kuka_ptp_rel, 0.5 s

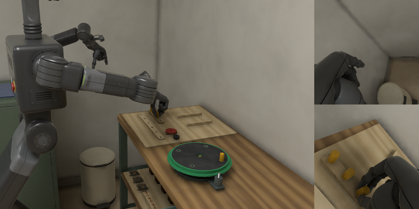R joints 75 11 -93 77 -138 64 -112, 558 36 43, 0 0 -100, 98 18 0, 9, tips 14 33 124, 24 58 126, 6 56 125, -10 40 65, -21 39 59. L joints 23 77 -6 123 54 -94 61, 399 436 221, 0 0 -100, -84 -54 0, 72, tips 15 12 123, 16 -106 124, 6 -44 74, -10 -40 66, -21 -39 59. Torso joints 355. Base. Camera -197 -1320 668, 45 82 -35, 88 -48 3

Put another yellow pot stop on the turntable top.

R: PTP_REL {A1 5.79, A2 4.36, A3 2.75, A4 7.93, A5 4.67, A6 7.25, A7 1.11}
R: GRIP(0.0)
R: SET_middle({middle_x 0.1, middle_y -0.9, middle_z -0.4})
R: SET_ring({ring_x 0.0, ring_y 0.9, ring_z -2.1})
R: SET_little({little_x -0.3, little_y 1.0, little_z -2.2})
L: PTP_REL {A1 0.10, A2 -0.04, A3 -0.07, A4 0.05, A5 -0.03, A6 -0.09, A7 0.03}
